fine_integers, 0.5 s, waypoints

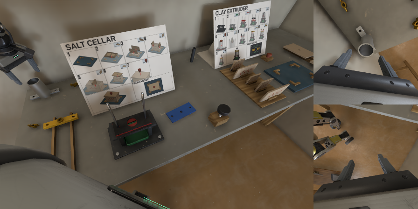R 299 -300 290, 0 0 -100, 92 -39 0, 70. L 354 720 125, 0 17 -98, -100 -2 0, 80. Base. Head 20 52. Camera 111 26 512, 58 21 -79, 34 -94 0
29949,-30017,28996,-26138,-17401,-66,7013,35383,71957,12523,-21520,21087,1900,7998,0,0,0,3494,9068

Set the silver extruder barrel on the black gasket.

29949,-30015,28994,-26137,-17401,-65,7013,35423,71827,7597,-21712,20905,1914,7998,0,-1,2,3476,9062
